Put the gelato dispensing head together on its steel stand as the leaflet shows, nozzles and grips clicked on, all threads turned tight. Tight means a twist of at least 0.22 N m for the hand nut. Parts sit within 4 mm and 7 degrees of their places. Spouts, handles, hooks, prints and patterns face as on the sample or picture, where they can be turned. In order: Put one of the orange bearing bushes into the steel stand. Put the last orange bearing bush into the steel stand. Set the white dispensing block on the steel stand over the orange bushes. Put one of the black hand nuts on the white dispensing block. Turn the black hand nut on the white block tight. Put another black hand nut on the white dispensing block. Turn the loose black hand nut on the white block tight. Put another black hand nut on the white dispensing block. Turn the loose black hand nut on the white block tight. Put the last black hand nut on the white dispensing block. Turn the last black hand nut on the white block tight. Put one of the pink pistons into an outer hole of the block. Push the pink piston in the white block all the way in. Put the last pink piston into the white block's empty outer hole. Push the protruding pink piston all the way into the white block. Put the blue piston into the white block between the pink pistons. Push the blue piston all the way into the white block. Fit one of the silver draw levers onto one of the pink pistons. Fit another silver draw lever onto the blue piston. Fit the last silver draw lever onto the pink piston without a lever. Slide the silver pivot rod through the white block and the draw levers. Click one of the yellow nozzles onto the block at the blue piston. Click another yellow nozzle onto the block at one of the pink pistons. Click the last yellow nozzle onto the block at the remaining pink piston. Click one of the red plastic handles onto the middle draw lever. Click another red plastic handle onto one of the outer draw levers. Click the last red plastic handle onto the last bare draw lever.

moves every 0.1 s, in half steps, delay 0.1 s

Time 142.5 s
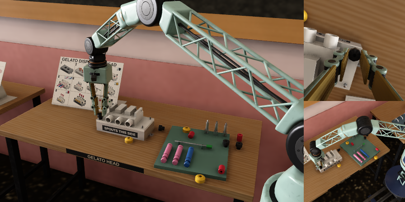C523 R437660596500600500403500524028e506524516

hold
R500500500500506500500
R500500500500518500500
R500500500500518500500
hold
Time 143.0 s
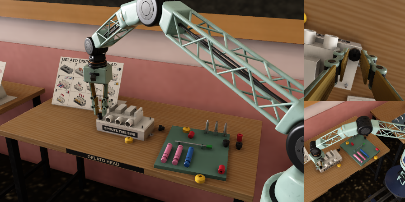C523 R437660596500600500404501529028e506524516

hold
R500500500500508500510
hold
hold
hold
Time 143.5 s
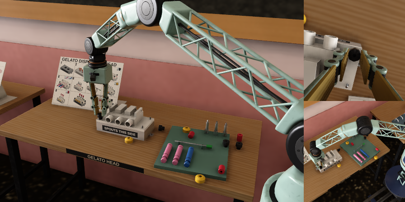C523 R437660596500600500405501531038e506524516

R500498500
R500486500
R502472500500502500500
R512452497
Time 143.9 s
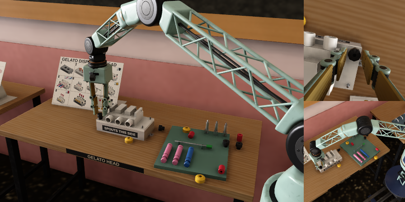C523 R437658596500600500405500533039e506522515

R527440492500502500500
R557444484500506500500
R586458476498510500500
R604470472498510500500
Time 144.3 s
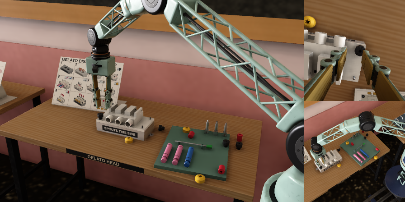C523 R445647593500600501407500536039e514506512

R613474468498510498500
R617478467498512498500
R617480467496512498503
R619482467496512496500
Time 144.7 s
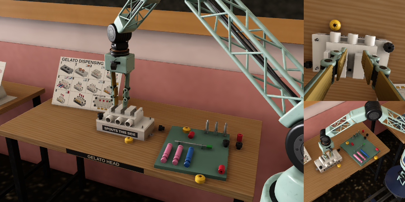C523 R470642586498600501410498544039e529487507

R619486467496512496500
R619490467496512496500
R619492467496512496500
R619494467496510496500
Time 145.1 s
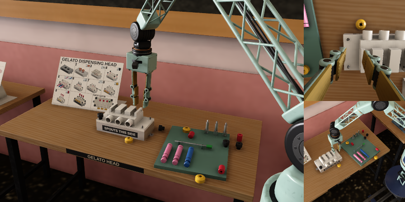C523 R495639579498600501414498552042e544474503

R621496467496510496500
R621498467498512496500
R619502467498512496500
R619504467496512496500
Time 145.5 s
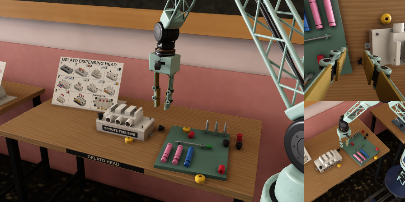C523 R521638572498600501419498559042e558464500

R619508469496512496500
R619510469496512496500
R619510467498512496503
R619514467498512496500
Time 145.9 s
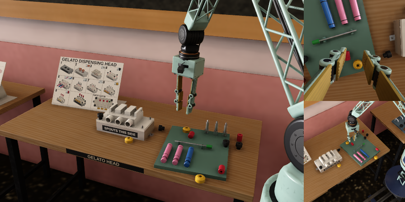C523 R547640564498600501425498566042e573459498

R619518467498510496500
R619520469498510496500
R617522469498512496500
R609530470498512496500
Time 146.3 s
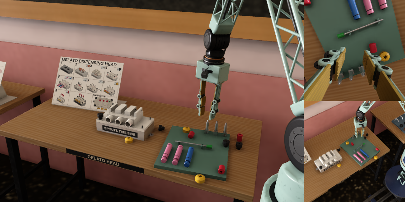C523 R572644557498600501430498572045e587456499

R594540475496510496500
R565556483
R539566491498502496500
R516558497
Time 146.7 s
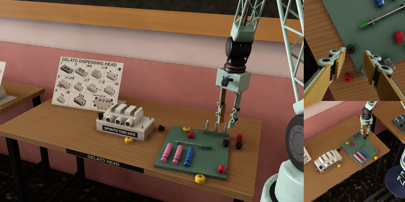C523 R590653552498600500435499576045e596462506

R504540500
R500518500
R500506500
hold
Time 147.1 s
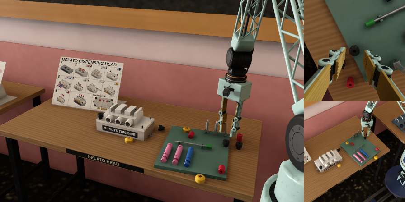C523 R591660552499600500435500576045e595465511

hold
R500512502
R500524502
R500540504
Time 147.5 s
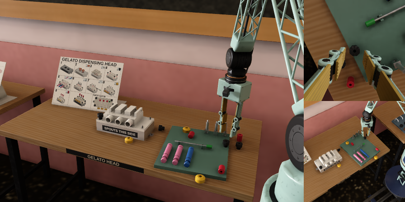C523 R591662552500600500435500576045e595467513

R500548502
R500540500
R500526500
R500510498
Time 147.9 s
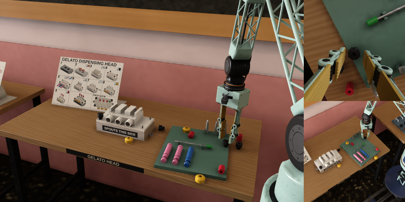C523 R591671552500600499435500576045e594473519

R500504500
hold
R500500500500502500479
hold
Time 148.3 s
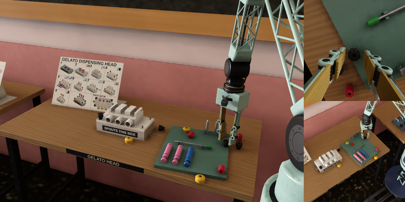C523 R591672552500600500435500576045e594474519

hold
hold
hold
hold
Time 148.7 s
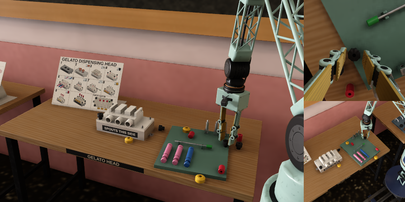C523 R591672552500600500436500576031e594474519

hold
hold
hold
R500500500500500500490
hold
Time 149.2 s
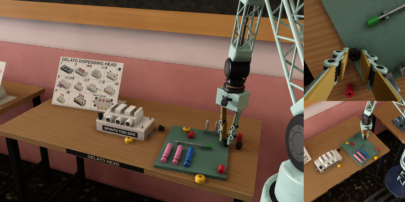C523 R591672552500600500436500576030e594474519

hold
hold
hold
R500486500
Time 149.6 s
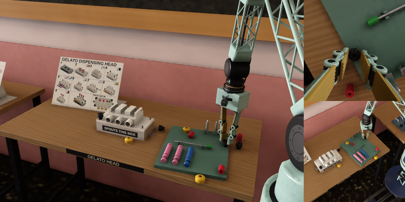C523 R591672552500600500436500576029e594474519

R498468500
R494442502500498500500
R485424507500496500500
R463414517498492500500
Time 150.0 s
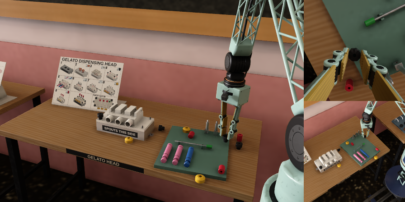C523 R589660553500600501435499576029e594465511

R438416529498488500500
R415432542498482500500
R400448547500478500500
R392462550500478502500
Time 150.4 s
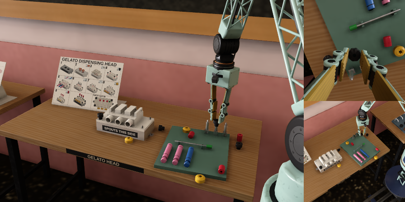C523 R573645561501600500426501567029e584459502

R390466550500478502500
R390468552502478504500
R388472552502478504500
R388474552502478504500
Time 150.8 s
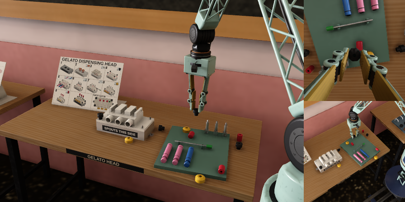C523 R550637572502600499416502554029e571461501

R388476552502476504500
R388480550502476504500
R388484552502478504500
R388488554502478504500
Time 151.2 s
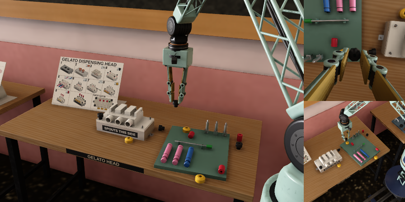C523 R529633581502600499409502540029e562466503

R388490554502478504500
R386494554502478504500
R386496554502476504500
R386502554504476504500
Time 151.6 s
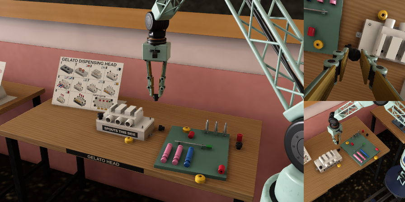C523 R504630593502600498403502525029e550475508

R388504554504476504500
R386508554504476504500
R386510554502478504500
R386514554504478504500
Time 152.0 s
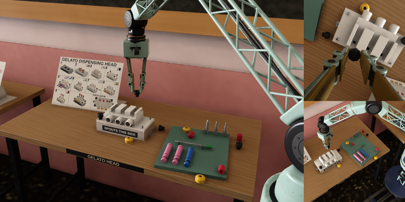C523 R477630605502600498400502505029e532495517

R388518554504478504500
R394526550504478504500
R404536547504480504500
R423550536504484504500
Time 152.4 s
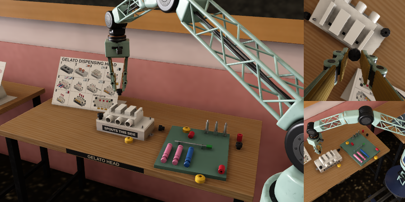C523 R455635616502600498401502489029e519520524

R442566528504488504500
R464576519
R481574511502496504500
R492558503
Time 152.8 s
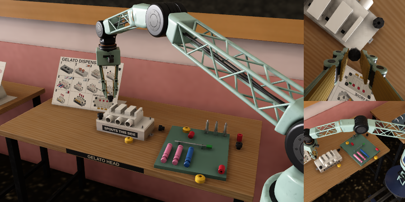C523 R446649620501600498401501483029e513537528

R498542502
R500522500
hold
hold
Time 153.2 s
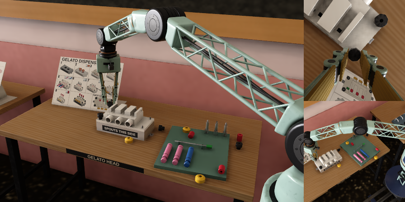C523 R446655620500600499402500483029e513539528

hold
hold
R500502500
hold
R500502498
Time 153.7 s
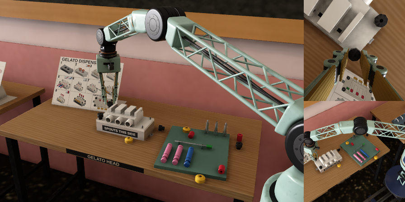C523 R446655620500600499402500483029e513539528

hold
R500500500
hold
R500502500
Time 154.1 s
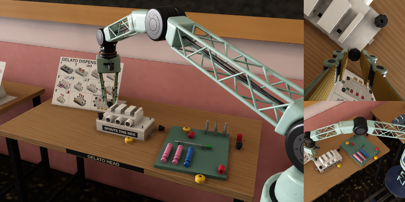C523 R446655620500600499402500483029e513539528

R502506500
R502510500502500500500
R502512500
R500510500
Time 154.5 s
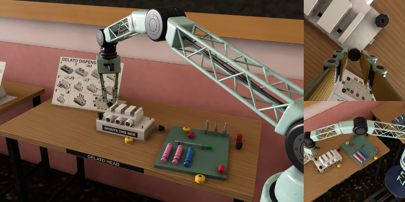C523 R446657620500600500402500483029e513539528

R500510502
R500512500
R500512500
R500510500
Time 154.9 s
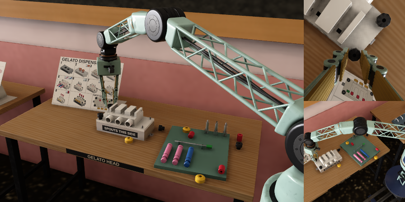C523 R446659620500600500402500483029e513540528

R500500500
hold
hold
hold
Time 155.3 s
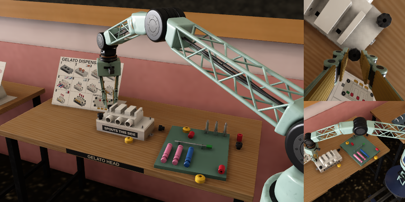C523 R446659620500600500402500483029e513540528

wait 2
R500500500500500500510
R500500500500498500507
R500498500500496500500
R500492500
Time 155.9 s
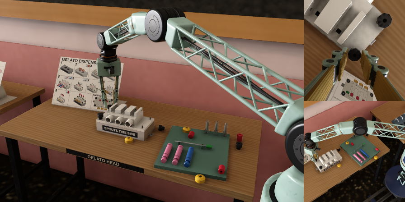C523 R446659620500600500402500481036e513540528

R500484500500504500500
R500488500500530500500
R498496502500556500500
R498502502500572500500
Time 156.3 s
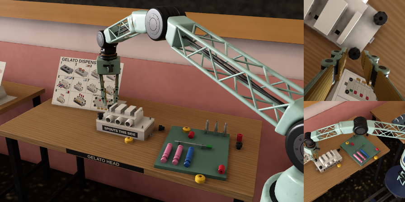C523 R446657620500600500400500502037e513539528

R498500502500580500500
R500498500500582500500
R500500500500582500500
R500500500500580500500
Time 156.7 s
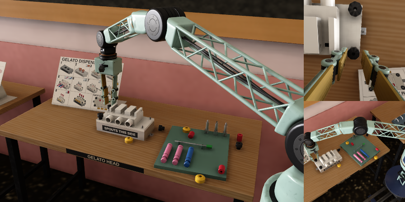C523 R446657620500600500420500560036e513539528

R500500500500580500500
R500500498500582500500
R502500498500578500500
R502500498500570500500
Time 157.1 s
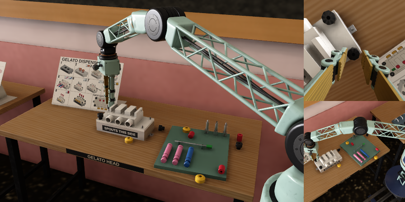C523 R446657620500600500468500595037e513539528

R502508500500546500500
R500516500
R500516500500504500500
R500508500500502500487
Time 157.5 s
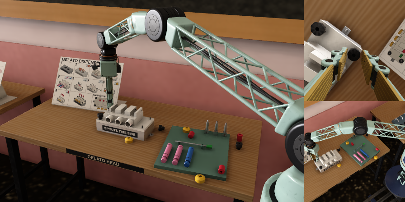C523 R446659620500600500488500599036e513539528

R500500500500502500500
R500500500500504500500
R500500500500526500500
R498500502500554500500
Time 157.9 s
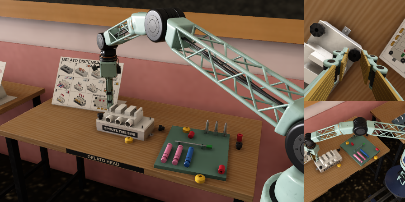C523 R446660620500600500498500600029e512540528

R498500502500572500500
R500500502500580500492
R500500502500582500500
R500500502502582500500
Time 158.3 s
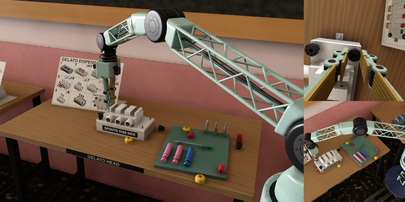C523 R446660619500600500552500585028e512540528

R498500502502582500500
R500500502500582500500
R500500502502582500500
R500500502502580500500
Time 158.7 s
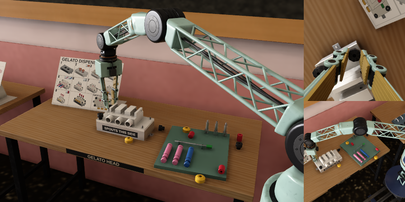C523 R446660619500600500592500539028e512540528

R500500502500576500500
R500500502500562500500
R500500502502532500500
hold
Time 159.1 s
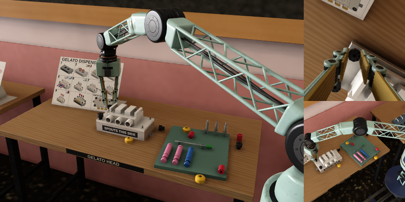C523 R446660619500600500600500497028e512540528

hold
R500500502500498500510
R500500502502492500508
R500500502502466500500
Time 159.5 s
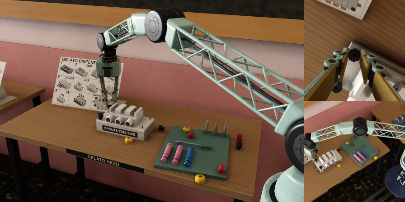C523 R446660620500600500600500499037e512540528

R500498500500440500500
R500500500500424500500
R500500500500420500500
R500498500500418500500
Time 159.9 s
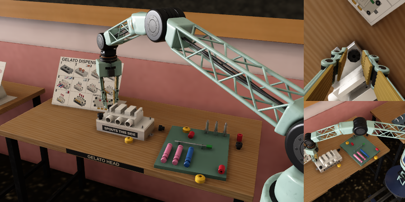C523 R446660620500600500587500549036e513540528

R500500500500418500500
R500502500500418500500
R500500500500418500500
R500500500500418500500
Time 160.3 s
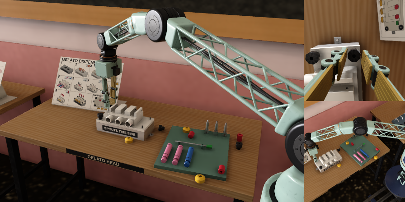C523 R446660620500600500549500587037e513540528

R500500500500420500500
R500500500500424500500
R500502500500446500487
hold
